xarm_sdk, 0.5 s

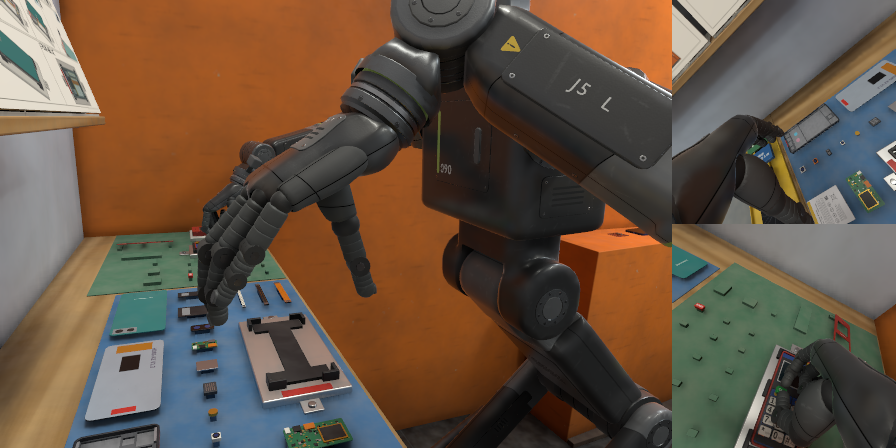R 441 -413 32, -8 22 -97, 100 -3 -9, 0, tips 18 36 106, 19 56 108, 7 45 63, -10 43 56, -22 42 50. L 431 318 187, 0 0 -100, -100 0 0, 96, tips 15 12 123, 21 -106 124, 4 -106 125, -13 -107 122, -28 -104 102. Base. Camera 502 635 316, -30 -93 -23, -95 30 3
right.set_servo_cartesian([440.6, -413.3, 32.1, -174.6, -12.5, 87.2])
right.set_gripper_position(0)
right.move_thumb(17.7, 35.8, 106.0)
right.move_index(19.0, 55.6, 107.7)
right.move_middle(6.8, 44.6, 62.8)
right.move_ring(-10.1, 42.7, 55.6)
right.move_little(-22.0, 42.1, 50.5)
left.set_servo_cartesian([431.3, 317.7, 186.9, 179.7, 0.0, -90.0])
left.set_gripper_position(850)
left.move_thumb(15.0, 12.0, 123.1)
left.move_index(21.1, -105.6, 124.2)
left.move_middle(4.0, -106.2, 125.3)
left.move_ring(-12.6, -106.9, 121.5)
left.move_little(-28.2, -104.4, 102.2)
base.move(0.0, 0.0, 0.0)

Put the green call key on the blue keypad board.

right.set_servo_cartesian([440.7, -411.4, 29.8, -175.2, -12.4, 88.3])
right.move_thumb(18.1, 40.1, 103.9)
right.move_index(19.4, 51.8, 105.7)
right.move_middle(6.8, 44.7, 62.8)
right.move_ring(-10.6, 42.1, 56.1)
right.move_little(-21.4, 41.6, 50.8)
left.set_servo_cartesian([431.2, 317.6, 186.9, 179.7, 0.0, -90.0])
base.move(0.1, 0.0, 0.0)
